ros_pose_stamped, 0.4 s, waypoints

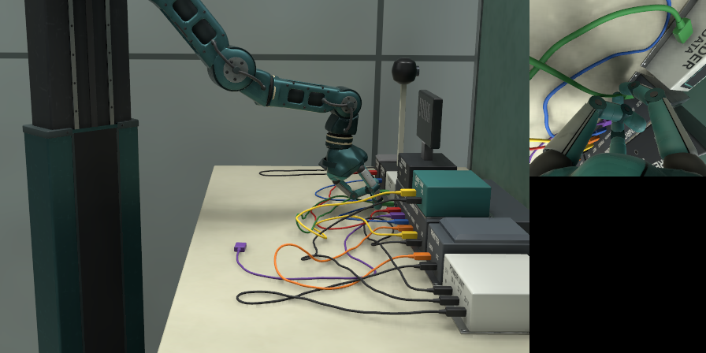R 363 449 27, 40 41 -82, 57 59 57, 17, tips 0 29 105, 10 6 153, -8 5 153. Base. Camera 1366 -895 480, -69 69 -23, 70 71 1
pose: {position: {x: 0.3632, y: 0.4491, z: 0.0271}, orientation: {x: 0.359, y: 0.883, z: 0.278, w: 0.115}}
gripper: {position: 0.0166}
thumb: {thumb_x: 0.0000, thumb_y: 0.0288, thumb_z: 0.1048}
index: {index_x: 0.0097, index_y: 0.0056, index_z: 0.1525}
middle: {middle_x: -0.0085, middle_y: 0.0049, middle_z: 0.1531}
base: {forward: 0.0000, left: 0.0000, turn_left: 0.000}

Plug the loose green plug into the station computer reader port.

pose: {position: {x: 0.3657, y: 0.4507, z: 0.0271}, orientation: {x: 0.360, y: 0.883, z: 0.279, w: 0.115}}
gripper: {position: 0.0013}
thumb: {thumb_x: 0.0000, thumb_y: 0.0287, thumb_z: 0.1049}
index: {index_x: 0.0010, index_y: 0.0008, index_z: 0.1474}
middle: {middle_x: -0.0015, middle_y: 0.0005, middle_z: 0.1494}
base: {forward: 0.0001, left: 0.0000, turn_left: 0.000}
